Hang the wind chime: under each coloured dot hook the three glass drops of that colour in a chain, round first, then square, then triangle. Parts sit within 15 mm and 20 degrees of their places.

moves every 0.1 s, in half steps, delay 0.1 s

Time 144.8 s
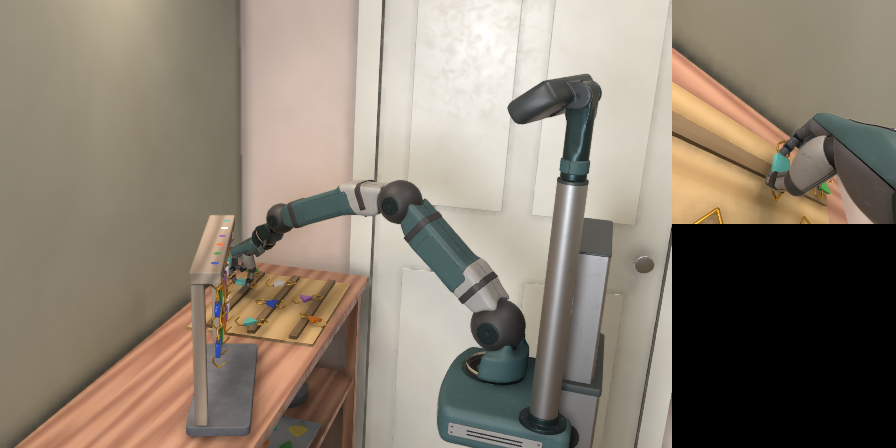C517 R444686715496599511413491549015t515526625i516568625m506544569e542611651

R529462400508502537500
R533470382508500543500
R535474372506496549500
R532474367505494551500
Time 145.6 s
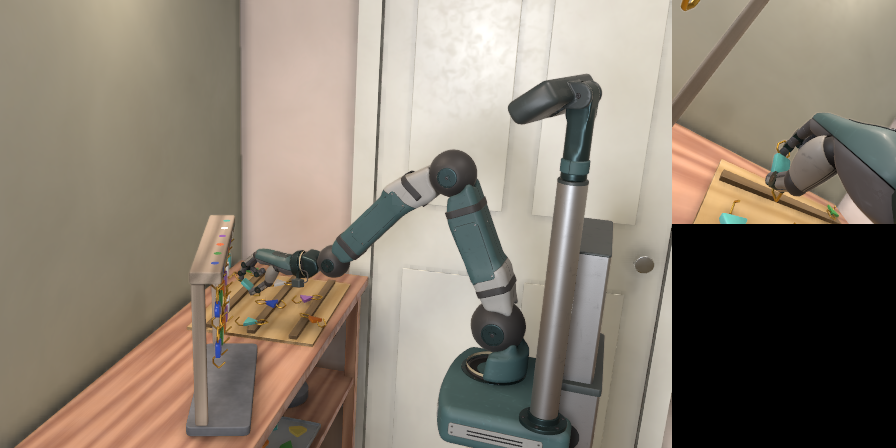C517 R455670668436575517435436541015t515526625i516568625m506544569e566588627

R535458377502480554500
R539460384500480553500
R537464396500480547500
R528470410501480540500
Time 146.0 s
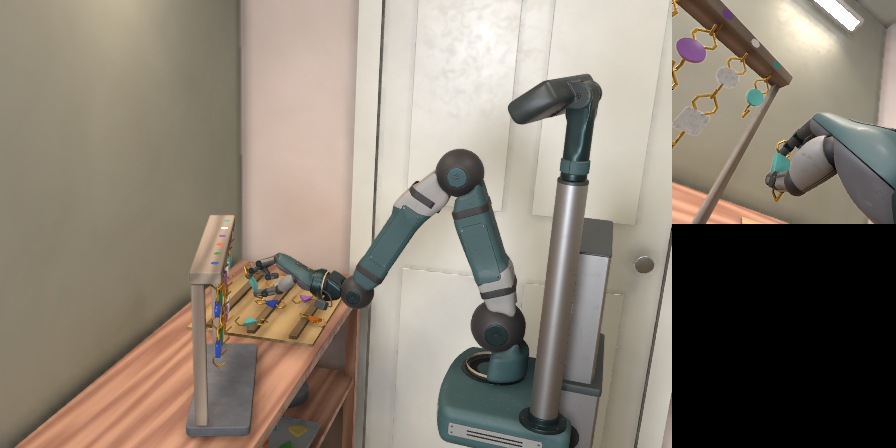C517 R463659642410542506462413532015t515526625i516568625m506544569e568587621

R512478426501482534500
R495484441499486527500
R484490462498490516500
R481496481499494508500
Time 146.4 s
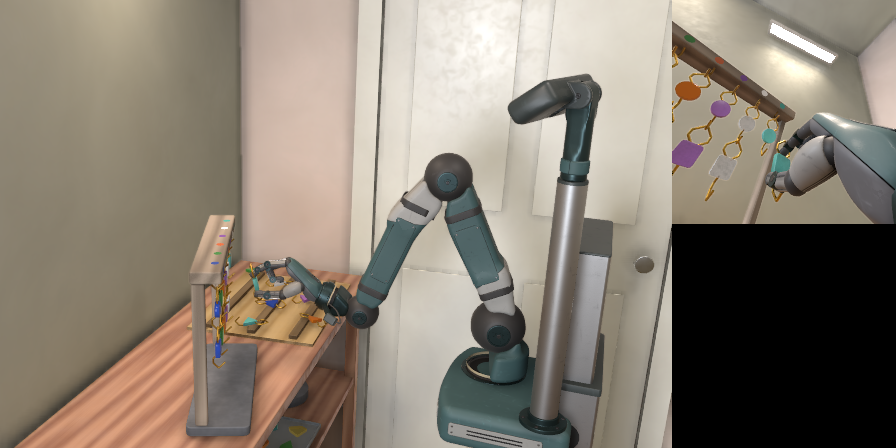C517 R464654630403525498475408529015t515526625i516568625m506544569e563589620

R486498491
hold
R498500499
hold
hold
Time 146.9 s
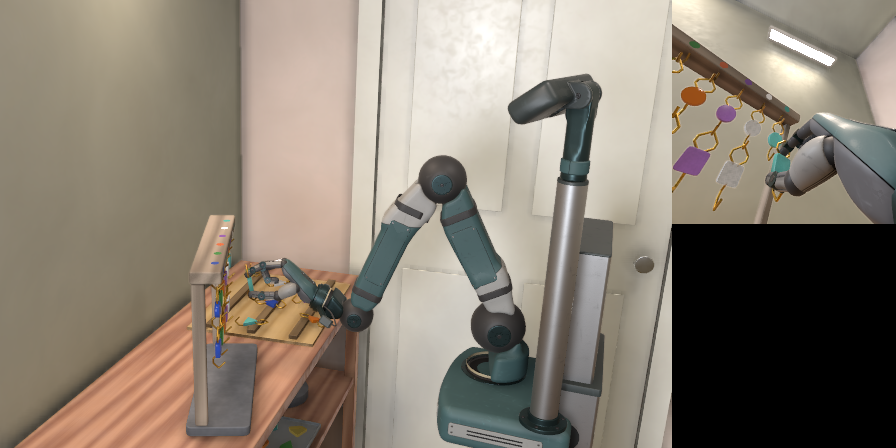C517 R462654629403523496477407529015t515526625i516568625m506544569e560590620

hold
R496498501501500492500
R489498500503502484500
R484498498503500480500
R479502499502500482500
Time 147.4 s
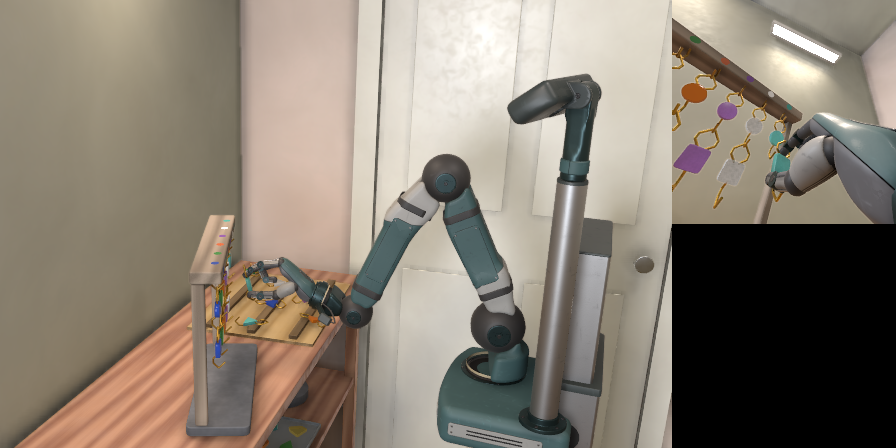C517 R461654629404528497472408528015t515526625i516568625m506544569e562589620

R477506498
R479510499501500503500
R479516499500498513500
R481520500500498519500
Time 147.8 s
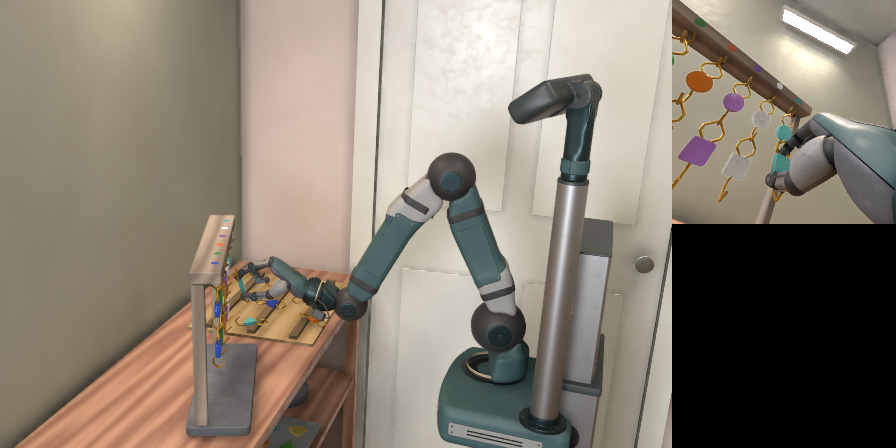C517 R456655628406534497467410527015t515526625i516568625m506544569e560590620

R484520498500498523500
R485518499500498525500
R487516500499498521500
R491512501498498516500
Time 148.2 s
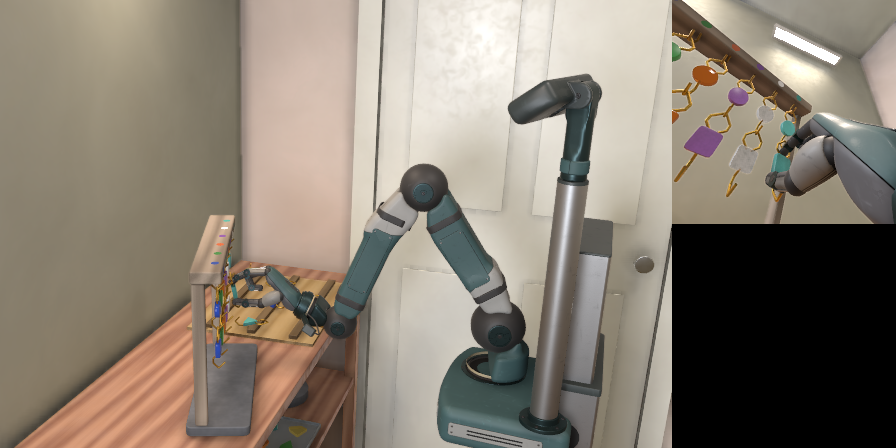C517 R453658628402520496479406527015t515526625i516568625m506544569e549596621

hold
R500502500
hold
hold
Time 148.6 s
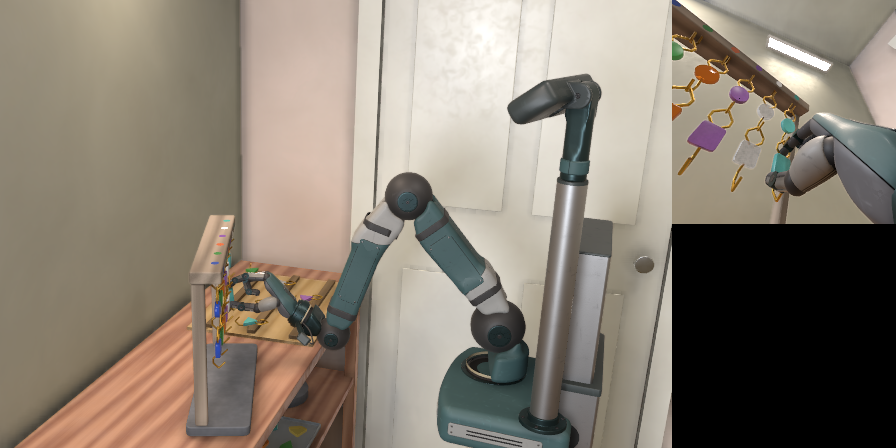C517 R451660628401513495486405527015t515526625i516568625m506544569e543600622

Rt501504499i500497500m500500499
Rt500501500i500499500m500500499
Rt500499500i500501500m500500501
Rt500496500i500503500m500500501
